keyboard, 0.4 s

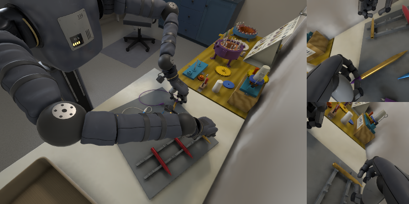R 241 551 298, 24 97 -4, 80 -17 57, 7, tips 17 31 106, 18 63 107, 6 44 74, -10 40 66, -21 39 60. L 167 588 501, -4 100 -8, -90 0 43, 0, tips 17 -37 104, 19 -54 107, 6 -45 62, -10 -43 56, -22 -42 50. Base. Camera 603, 6 76 64, 100 -7 0

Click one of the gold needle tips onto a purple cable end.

R> d5 f2 s3 q1 j1 L> d1 f12 thumb -2 8 7 index -2 -7 7
